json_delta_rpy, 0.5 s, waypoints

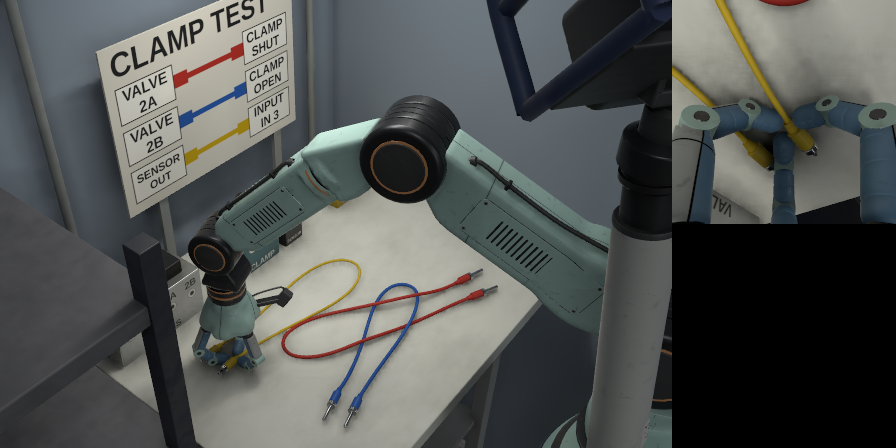R 524 224 -1, 0 -1 -100, -53 85 -1, 12, tips 0 -10 132, 14 8 132, -15 8 132. Base. Camera -191 727 954, 55 -57 -62, -72 -70 0

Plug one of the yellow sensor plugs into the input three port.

{"arm": {"position": {"x": 0.2, "y": 0.0, "z": 0.0}, "rotation": {"roll": 0.0, "pitch": 0.0, "yaw": 0.1}, "grip": 0.05, "thumb": {"thumb_x": 0.0, "thumb_y": 8.6, "thumb_z": 0.0}, "index": {"index_x": 0.4, "index_y": 0.1, "index_z": 0.2}, "middle": {"middle_x": -0.4, "middle_y": 0.5, "middle_z": 0.7}}, "base": {"forward": 0.3, "left": -0.3, "turn_left": 0.0}}
